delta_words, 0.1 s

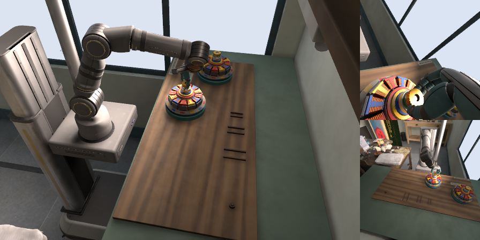R 24 626 856, -1 100 -1, -21 1 98, 26, tips 12 21 104, 20 60 105, 5 59 105. Base. Camera 765, 0 69 72, 100 0 0

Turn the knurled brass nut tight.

R left 1 up 1 cw 39 tipright 1 close 15t502511497i499493498m500494498 B500500500
